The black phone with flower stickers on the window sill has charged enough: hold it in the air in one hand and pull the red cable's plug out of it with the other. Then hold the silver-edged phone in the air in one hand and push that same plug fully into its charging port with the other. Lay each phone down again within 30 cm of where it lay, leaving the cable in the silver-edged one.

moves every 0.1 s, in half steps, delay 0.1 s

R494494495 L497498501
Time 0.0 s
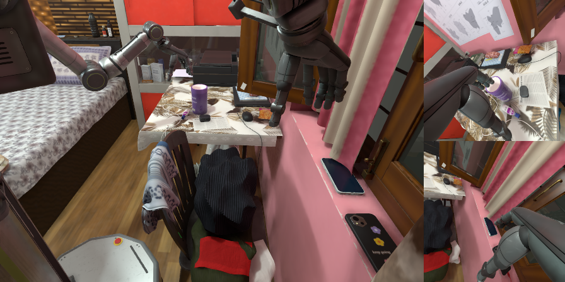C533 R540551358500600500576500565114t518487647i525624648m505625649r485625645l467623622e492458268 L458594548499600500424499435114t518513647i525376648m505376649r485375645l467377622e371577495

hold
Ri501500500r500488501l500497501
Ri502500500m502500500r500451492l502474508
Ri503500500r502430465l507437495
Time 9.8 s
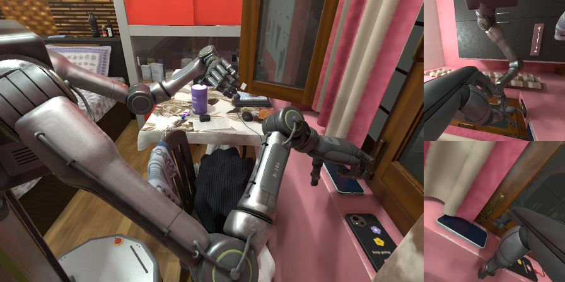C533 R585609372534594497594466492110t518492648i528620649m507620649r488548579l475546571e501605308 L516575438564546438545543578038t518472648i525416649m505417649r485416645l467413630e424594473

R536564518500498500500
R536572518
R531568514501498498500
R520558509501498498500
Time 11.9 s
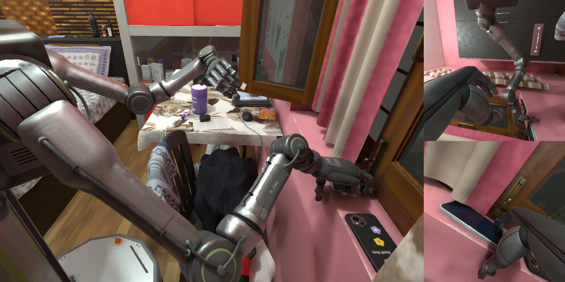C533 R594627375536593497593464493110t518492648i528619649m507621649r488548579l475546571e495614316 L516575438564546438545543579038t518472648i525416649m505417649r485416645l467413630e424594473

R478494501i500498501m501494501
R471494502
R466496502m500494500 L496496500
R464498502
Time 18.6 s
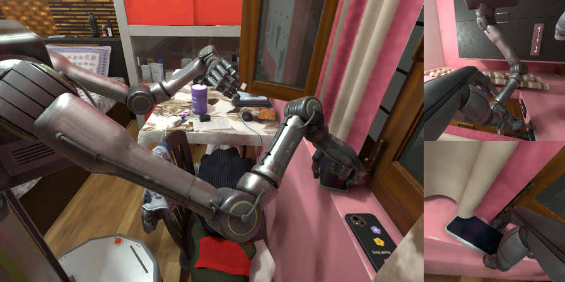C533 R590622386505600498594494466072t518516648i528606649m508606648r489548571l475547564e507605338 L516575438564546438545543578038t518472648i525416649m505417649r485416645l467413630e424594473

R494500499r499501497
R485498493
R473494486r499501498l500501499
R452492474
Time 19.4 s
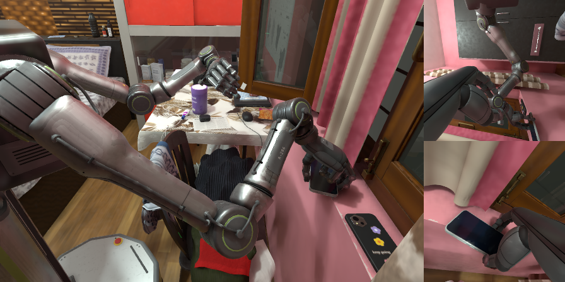C533 R579621381505600499594495466072t519516648i528606649m507605649r488550567l474550561e504608331 L516575438564546438545543578038t518472648i525416649m505417649r485416645l467413630e424594473

R455488498508490488500
R469484515512484479500
R473482527517478472500
R470480533521476468500
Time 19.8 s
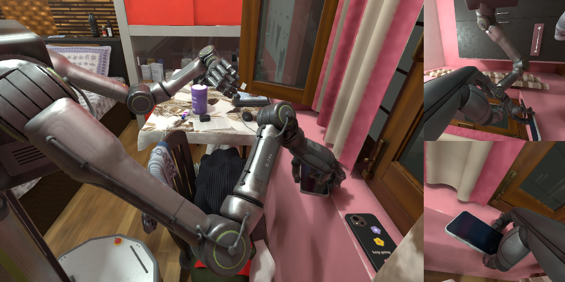C533 R572620381513599503595489471072t519516648i528606649m507605649r488551567l474550560e500612324 L516575438564546438545543578038t518472648i525416649m505417649r485416645l467413630e424594473

R467478535524474467500
R463476538524472465500
R462474540524472465500
R461472539526472466500
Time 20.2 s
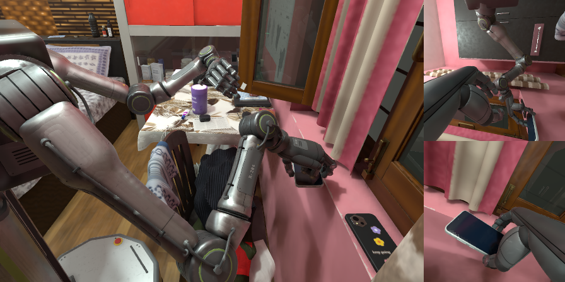C533 R569617387529594517595473483072t519516648i528606649m507605649r488551567l474550560e493617318 L516575438564546438545543578038t518472648i525416649m505417649r485416645l467413630e424594473

R461470539526474466500
R460470537526474466500
R458472536526474466500
R458472536526474466500
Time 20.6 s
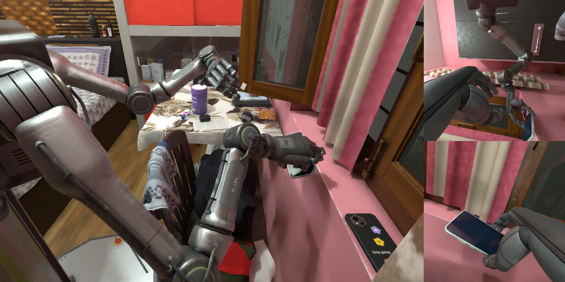C533 R564612394543584534590457492072t519516648i528605649m507605649r488551567l474550560e484622312 L516575438564546438545543578038t518472648i525416649m505417649r485416645l467413630e424594473

R456472535526472466500
R450466534525472468500t501538491m500479497
R442460536525472468500
R436452540527470468500
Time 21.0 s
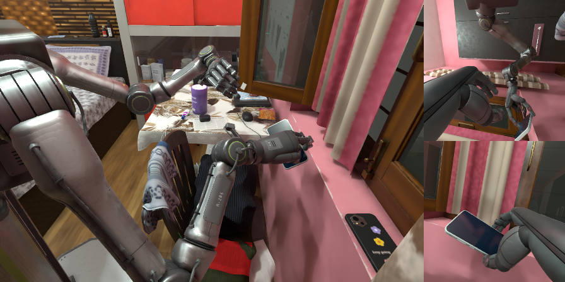C533 R557607401551569551582442498072t517516648i528605649m508605649r488551567l474550560e474627307 L516575438564546438545543578038t518472648i525416649m505417649r485416645l467413630e424594473

R433448542527470468500
R431446542526470470500
R430444539525470469500
R438452531523474473500
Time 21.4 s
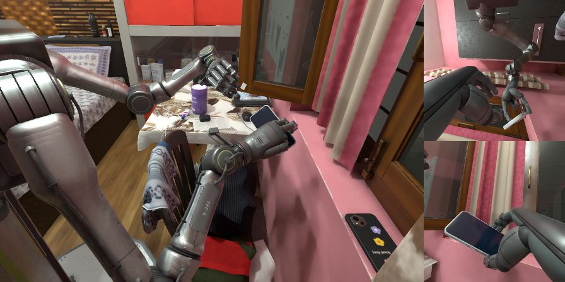C533 R548599408552552568570429502072t516516648i528605649m508605649r488551567l474550560e466631305 L516575438564546438545543578038t518472648i525416649m505417649r485416645l467413630e424594473

R449462526519478478500t505538491
R467474516513486486500
hold
R490492502
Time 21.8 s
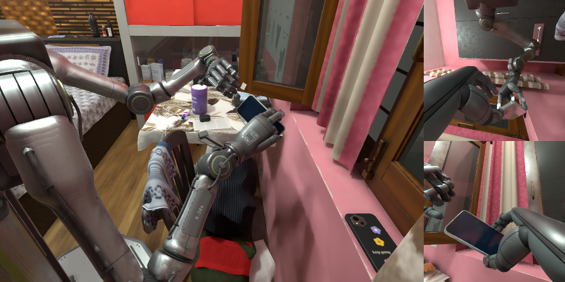C533 R540593413549540578561421502072t517516648i528605649m508605649r488551567l474550560e461634305 L516575438564546438545543578038t518472648i525416649m505417649r485416645l467413630e424594473

hold
hold
R488490508
R480484515
R470476528
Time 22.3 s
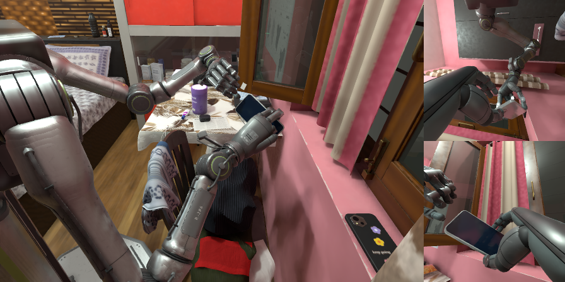C533 R539592413549539578561421502072t517516648i528605649m508605649r488551567l474550560e460634305 L516575438564546438545543578038t518472648i525416649m505417649r485416645l467413630e424594473

R462470536502500501500
R455466541
R453466541502498501500
R458468536502498501500
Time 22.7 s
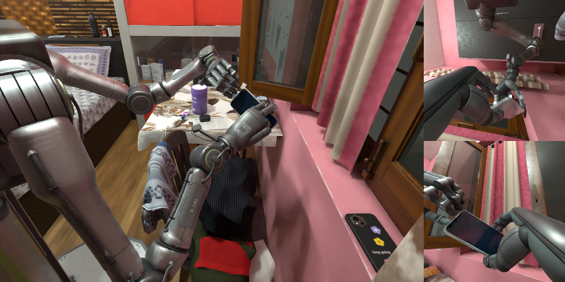C533 R535589418549539578561421501072t517516648i528605649m508605649r488551567l474550560e458638314 L516575438564546438545543578038t518472648i525416649m505417649r485416645l467413630e424594473

R465474530
R476482520
hold
R492494503
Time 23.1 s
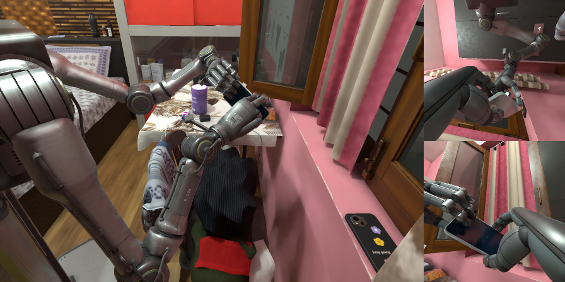C533 R529585423548538579561421501072t517516648i528605649m508605649r488551567l474550560e455641325 L516575438564546438545543578038t518472648i525416649m505417649r485416645l467413630e424594473

Rt505538491i498482500
hold
hold
Lt500495500i500503500m500503500r500503500l500504500
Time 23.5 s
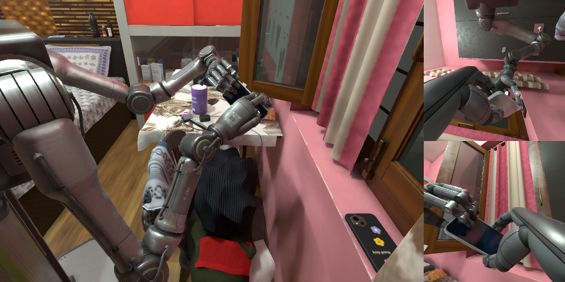C533 R529584424548538579561421501072t519516648i528605650m508605649r488551567l474550560e454642325 L516575438564546438545543578038t518472648i525416649m505417649r485416645l467413630e424594473

Lt500494500i500504500m500505500r500505500l500505500
Lt500494500i500504500m500505500r500505500l500505500
Lt500495500i500504500m500505500r500505500l500505500
Lt500495500i500504500m500505500r500505500l500505500
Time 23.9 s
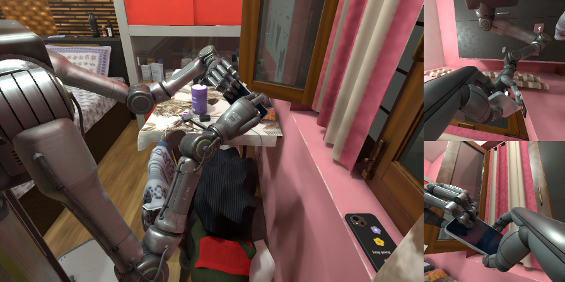C533 R529584424548538579561421501072t519515648i527605650m508605649r488551567l474550560e454642325 L516575438564546438545543578029t518467648i525420649m505421649r485420645l467418630e424594473

Lt500495500i500504500m500505500r500505500l500505500
Lt500495500i500504500m500505500r500505500l500505500
Lt500495500i500504500m500505500r500505500l501505500
Lt500495500i500504500m500505500r500505500l501505500
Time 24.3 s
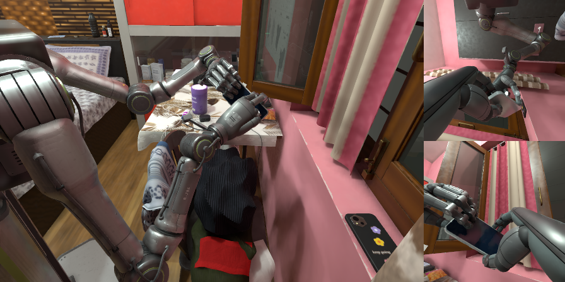C533 R529584424548538579561421501072t519515648i527605650m508605649r488551567l474550560e454642325 L516575438564546438545543578018t518461648i525425649m505427649r485426645l467424630e424594473

Lt500500499i500504500m500505500r500505500l500505500
Li500504500m500505500r500505500l500505500
Li500504500m500505500r500505500l500505500
Li500505500m500506500r500505500l500505500
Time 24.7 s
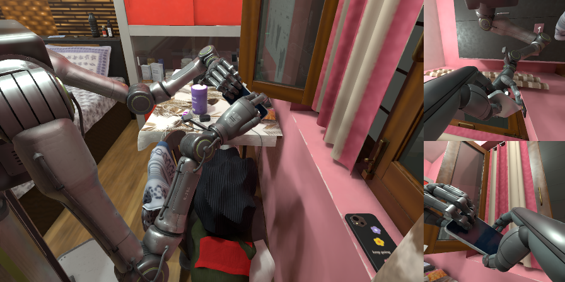C533 R529584424548538579561421501072t519515648i527605650m508605649r488551567l474550560e454642325 L516575438564546438545543579011t518460648i525430649m505433649r485433645l467430630e424594473

Rt502539491 Li500505500m500500499r500505500l500505500
Lt500499500i500505500m500499499r500501500l500503500
Li500505500
Lt500492499i500503499m500502500r500502499l500502500
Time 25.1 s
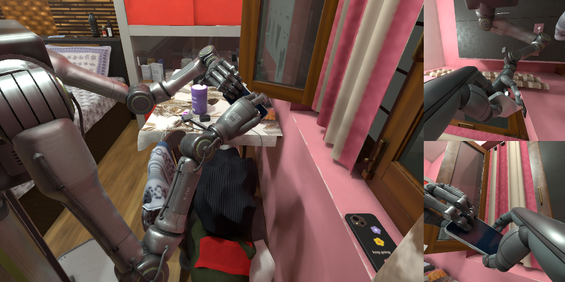C533 R529584424548538579561421501072t519515648i527605650m508605649r488551567l474550560e454642325 L516575438564546438545543578009t518462648i525435649m505435649r485437645l467436630e424594473

Lt502478493i499509496m500506498r500504498
Lt503466486i499515492m500510496r501505498
Lt504464484i499518491m501510495r501506497
Lt504464484i499519491m501511495l500501500
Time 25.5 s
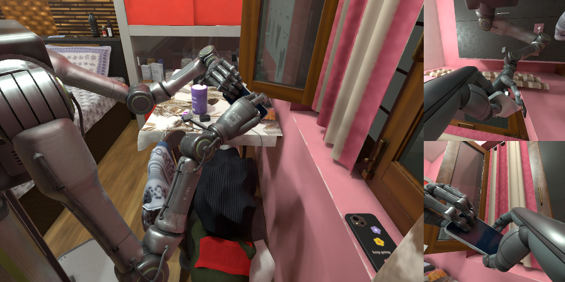C533 R529584424548538579561421501072t519516648i527605650m508605649r488551567l474550560e454642325 L516575438564546438545543579005t518459648i525437649m505436649r485436645l467438630e424594473

Ll500502500
Li495518492
Lr501505498
hold
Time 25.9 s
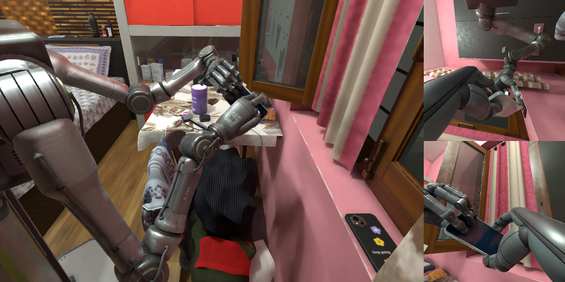C533 R529584424548538579561421502072t518515648i527605650m508605649r488551567l474550560e454642325 L516575438564546438545543578004t519460648i530438648m505437649r485437644l467440630e424594473

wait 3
Rt501520497i500491500m500489499
Rt499500500i500499500m500499500
Rt500499500i500501500m500501500
hold
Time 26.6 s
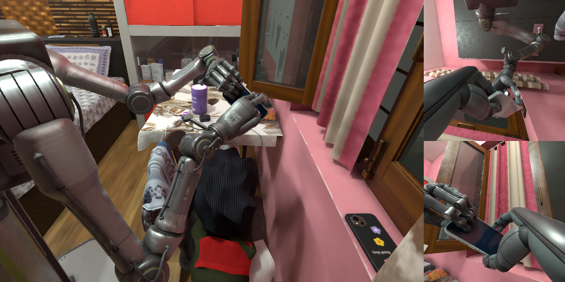C533 R529584424547539579562421502073t518515648i528606650m508606649r488551567l474550560e455641325 L516575438564546438545543578004t518459648i524437649m505437649r485437645l466440630e424594473

Rt500501500i500501500m500501500
Rt500499500i500502500m500502500 L496496500500500500500i500522490m501511495r500502499
Rt500495500i500505500m500505500r500500501l500500501
Rt500489500i500509500m500508500r500500504l500499502
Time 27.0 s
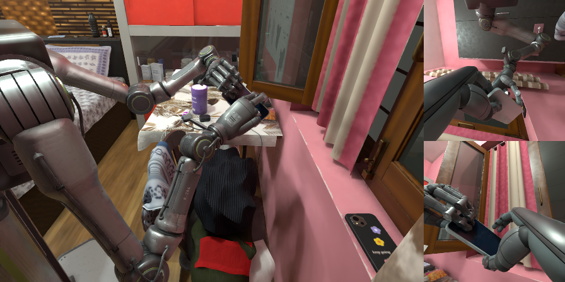C533 R529584424548538579561421501076t518513648i528607650m508607649r488551567l474550560e454642325 L516575438564546439545543579003t520457647i522435649m505437649r486440644l467440630e424594473

Rt500482499i500508500m500510500r500499505l501497506 Lt502467485i504523490r500501500
Ri500510499m500508500r500497508l501498504
Rt500494500i500505500m500504500r500498506l501498506
Rm499500500r500500504l501499505 Lt500467485r501502499
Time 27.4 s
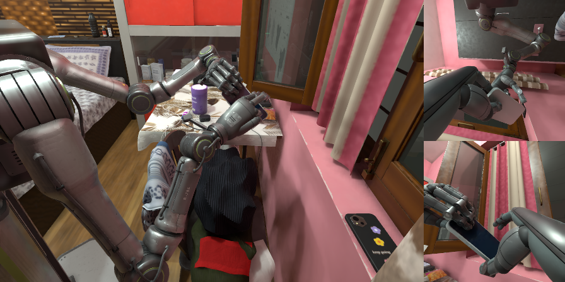C533 R529584424548538579561421501103t518497648i528618649m508617649r488550572l474547565e454642325 L516575438564546439545543579003t520457647i522435649m506438649r485440643l467440630e424593473

Rt500502501i500498500m500498500r500500502
Rt500502500m500497500r500500502
Rt500501500i501498500l500500501
Ri501498500m500497500r500499502
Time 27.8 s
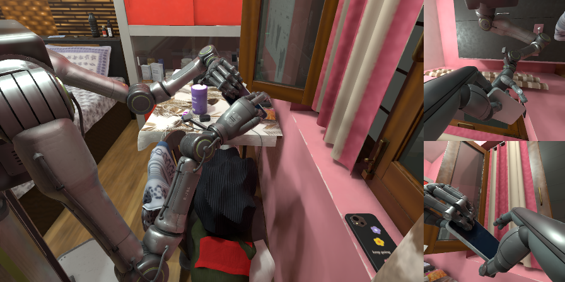C533 R529584424548538579561421501103t518497648i528618649m507617649r488549577l475546570e454642325 L516575438564546439545543579003t520457647i523435650m506438649r486440643l467440630e424593473

Ri500497500r500499501 Lt499467485m500511493r500502499
Ri500497500
Ri500498500
R494496493i500498500
R487494479 Lt498467486m500511494
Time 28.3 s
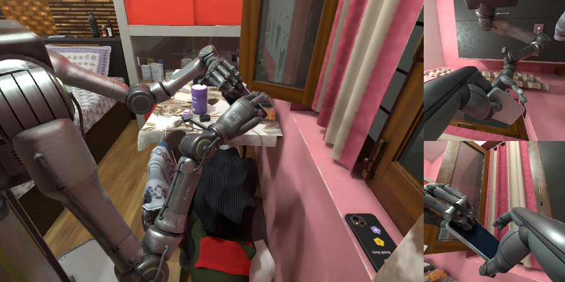C533 R529584424548538579561421501099t518497648i528615649m507614649r488548579l474546571e454642325 L516575438564546439545543579003t520457647i523435650m506438649r486441643l467440630e424593473

R483490464 L492500503496498505500
R480490456 L484502511488494512500
R488492458497500501500 L475508522479490523500
R504502462494502504500 L463512534469486534500
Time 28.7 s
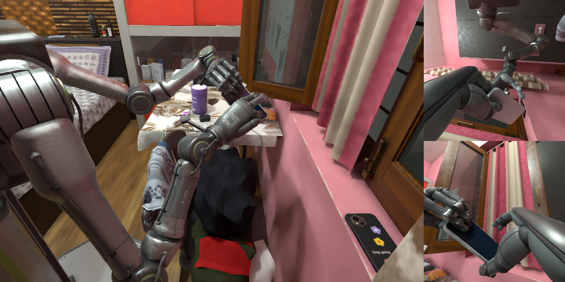C533 R527583419548538579561421501098t518497648i528613649m507614649r488548579l474546571e455640319 L516576438563547438543545578003t520457647i523435650m505438649r486441643l467440630e424594473

R522512461490504507500 L454518543462486542500
R539522456486506511500 L447520546457486547500t497468485
R551530448483508514500 L444520547454486549500
R559532441480510515500 L440520546454488549500
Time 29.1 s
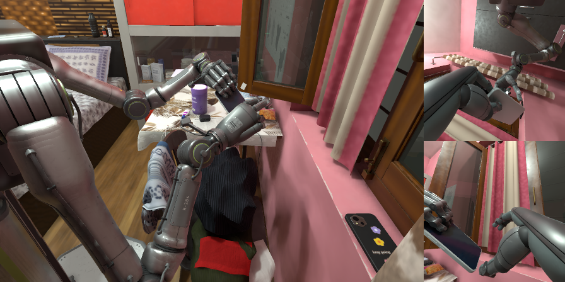C533 R529585413547543577564423504098t518497648i528613649m507614649r488548579l474546571e460635308 L509578444558548435525566571003t520457647i523435650m505438649r486441643l467440630e417602475

R561532437478512514500 L439520547454488549500
R563530436478514514500 L437522548454490549500
R562528434478514514500 L433522551454492549500
R561528433478512514500 L433522553454494549500
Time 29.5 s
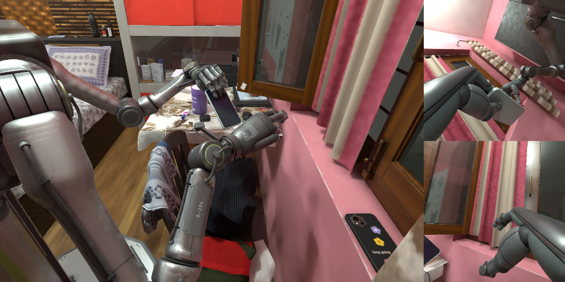C533 R539592403547555569571430508098t518497648i528613649m507614649r488548579l474546571e470623293 L500582451549547427498585553003t519457647i523435650m505438649r486440643l467440630e407612477

R561528431478512514500 L430524554452494549500
R560528430476514514500 L429526556451494550500t496468486
R559526428476514514500 L428526558451496550500
R556522429477514516500 L428528564453496551500
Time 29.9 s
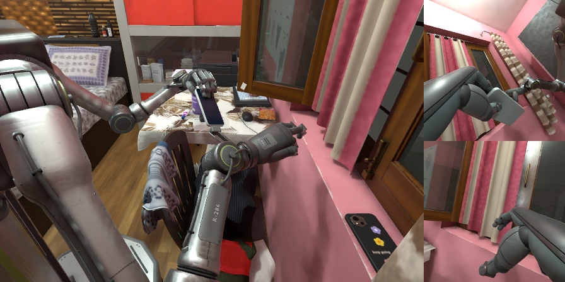C533 R549597391546567559577437511098t518497648i528613649m507614649r488548579l474546571e478609280 L489586460540540417471591530003t519458647i523435649m505438649r486440643l467440630e396621479

R555522426477514516500 L426530568454496549500
R556520424477514516500 L424532571454496549500
R553518421477516516500 L422534577454496549500
R553516421477516516500 L422536581453496551500
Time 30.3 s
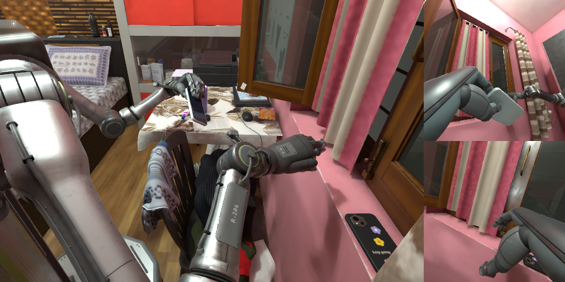C533 R558602379543577547583446512098t518497648i528613649m507614649r488548579l474546571e483594272 L478590470532528410445583507004t519458647i522435649m505438649r486440643l467440630e382628483

R551514420477516516500 L420534585453494551500
R549514419477516516500 L418532586455494552500
R546512416478516514500 L419530584455494552500
R545512415478516514500 L418528580453494551500
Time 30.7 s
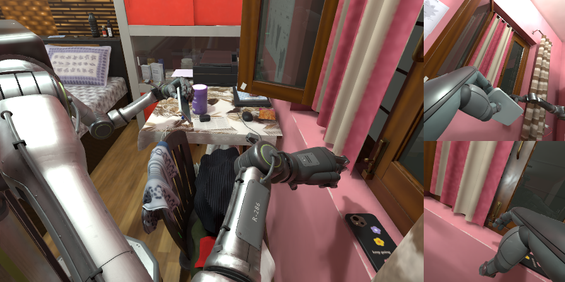C533 R567605366539586533589456511098t518497648i528613649m507614649r488548579l474546571e487579266 L466596484529514405424563486004t518458647i522435649m505438649r486440643l467440630e365633488

R543510414478516514500 L419528573453494551500
R541508413478516514500 L422528568452494549500
R539506412480516515500 L421530563452494549500t496468486i501523489
R538504410480516515500 L425534561454494549500
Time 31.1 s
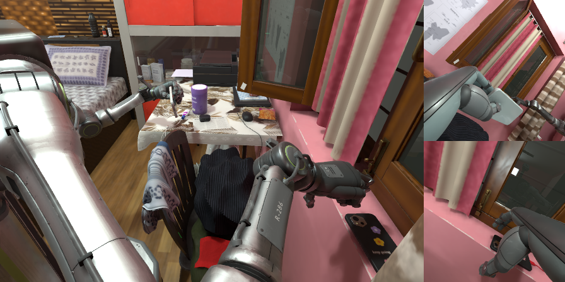C533 R574608351533592520593465508098t518497648i528613649m507614649r488548579l474546571e489567262 L454600496530499405410533471004t518458647i522435649m505438649r486440643l467440630e348634493

R534502408480516515500 L425538556453494551500
R533500407481516513500 L428540553453494551500
R529498415484514512500 L429544551453492551500
R524496426486512511500 L429548551455490552500
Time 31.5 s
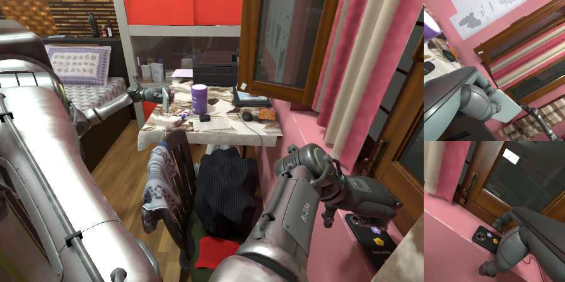C533 R580609336526596508596473503098t518497648i528613649m507614649r488548579l474546571e490556260 L443605506536485408407498464004t518458648i522436649m505438649r486440643l467440630e332633496

R516496446490510509500 L427552551457488551500
R508496468 L426556552457488551500
L424560552457486551500
L424564554458484554500
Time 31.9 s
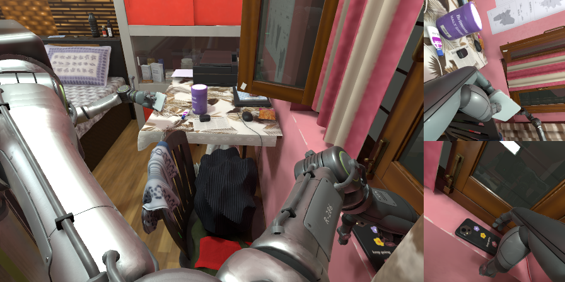C533 R583610326521598501598479499098t518497648i528613649m507614649r488548579l474546571e490550260 L432613515548476415415463463004t517459648i522436649m505438649r486440643l467440630e317631498

L420566552458482554500
R498496499500500500500 L417568553461480553500
L413570553463478554500
L410570554465476554500
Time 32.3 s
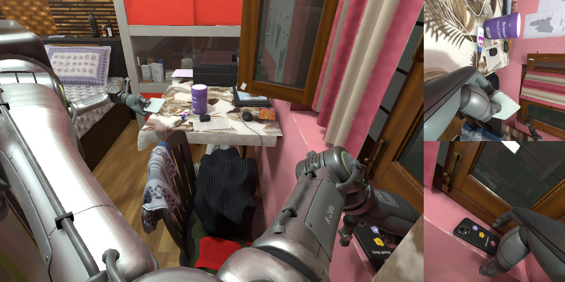C533 R583610325521598500598479498098t518497648i528613649m507614649r488548579l474546571e490550260 L421624524563475426434432467004t517459648i522436649m505438649r486440643l467440630e303626500

L405572556467476553500
L400572556467474553500
L404568553472474549500
L415556548477476542500
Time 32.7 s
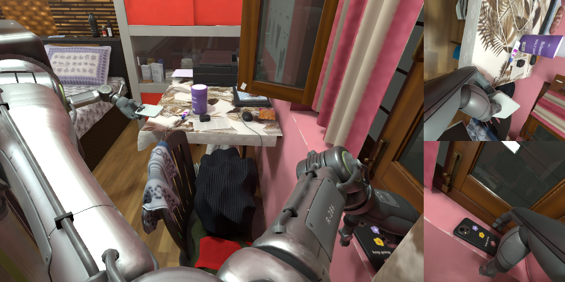C533 R583610325521598500598479498098t518497648i528613649m507614649r488548579l474546571e490550260 L407636534578484440463411475004t517459648i522436649m505438649r486440643l467440630e290619502

L437540533484482532500
L462520520
hold
L493502501
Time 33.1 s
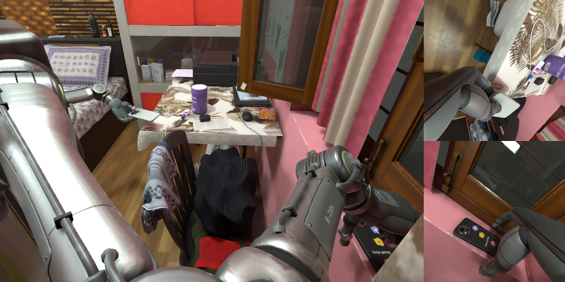C533 R583609326521598500598479498098t518497648i528613649m507614649r488548579l474546571e490551260 L396644541586495450484403482004t517459648i522437649m505438649r486440643l467440630e283613503

hold
hold
hold
Li501520490
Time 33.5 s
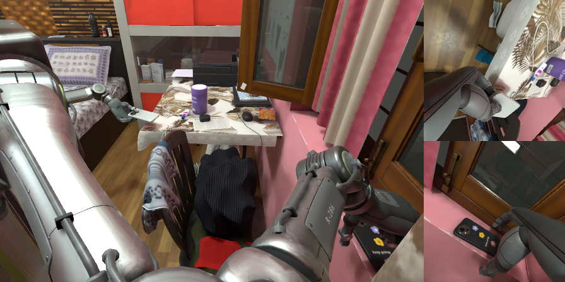C533 R583609326521598500598479498098t518497648i528613649m507614649r488548579l474546571e490551260 L396645541587496450485403482004t517459648i522437649m505438649r486440643l467440630e283613503

hold
L500496500t496466485i499517493r500503498
Lt498463484i495504499m501510495r500505497
hold
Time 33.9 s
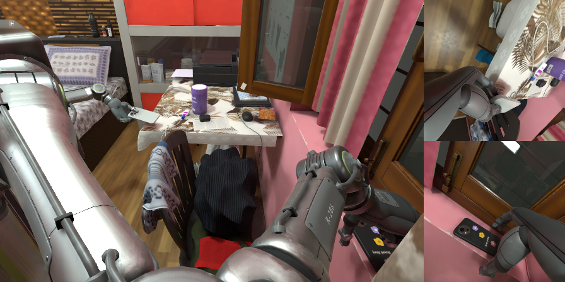C533 R583609326521598500598479498098t518497648i528613649m507614649r488548579l474546571e490551260 L396645541587496450485403482004t515461648i528439648m505438648r485438644l467440630e283613503

L500498500t500464485i497512495r501504498
Lt500466486i497517493m500511494r501503499
hold
Li498518492
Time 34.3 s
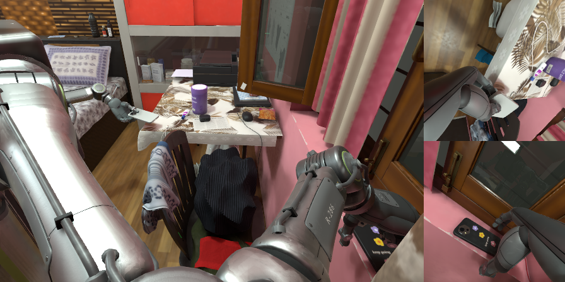C533 R583609326521598500598479498098t518497648i528613649m507614649r488548579l474546571e490551260 L396645541587496450485403482004t516459648i525436649m504438649r485439643l467440630e283613503

R498498499 L498500499
R505510498 L499510497497496501500
R514526498500498500500 L501522498493494501500
R526546496 L502540496488490503500t502466485m502510495
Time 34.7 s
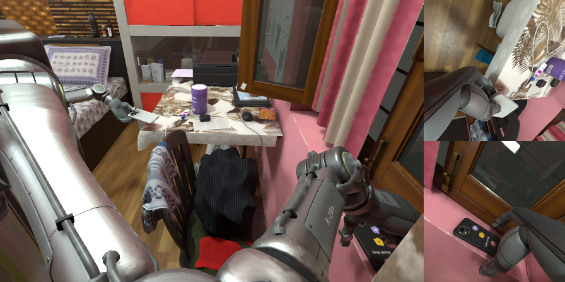C533 R583610325521598500598479498098t518497648i528613649m507614649r488548579l474546571e490551260 L396645541587496451486403482004t515459648i525436649m504438648r485439643l467440630e283613503

R535560496500496500500 L503550497485488504500
R532560497 L506556496485486504500
R523554497 L503552497487488505500
R510540498500498504500 L501544498490492502500
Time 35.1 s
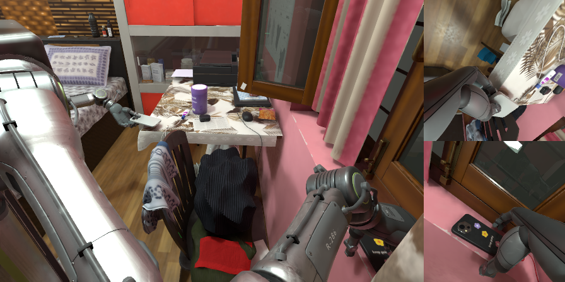C533 R589619325520598500598480500098t518497648i528613649m507614649r488548579l474546571e490565263 L397653541590495457489401489004t516459648i525436649m505438649r485439643l467440630e285617500

R501526498500500509500 L498532499495496502500
R494508499499500517500 L498522499
R490498498498500523500 L500514500t503466485m500511494
R489490500500500524500
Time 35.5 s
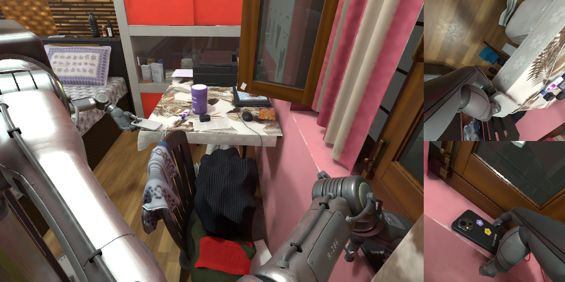C533 R589623325515599500599485500100t518497648i528615649m507616649r488548579l474546571e491571265 L397659541591495460491401492004t516459648i525436649m505438649r485439643l467440630e288621497

R490492498499500522500m500497501
R490494498500500515500i500498500m500495501 Lt504465485m502510495
R492498499m500494501
Rm500492501
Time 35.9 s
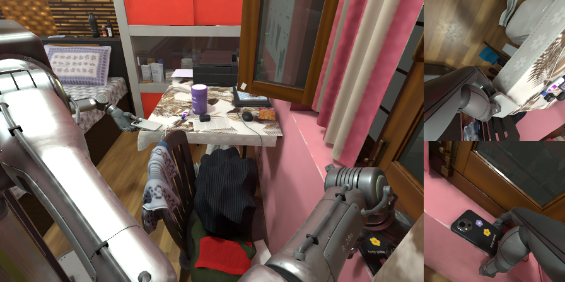C533 R588622325505600500600495501101t518497648i528614649m507618649r488548579l474546571e493568267 L397659541591495460491401492004t516460648i525437649m504438648r485439643l467440630e288621497

Rm500492501
Rm500491500
hold
Rt500502500i500498500m500496500 Lt503474491i499513495m501507497
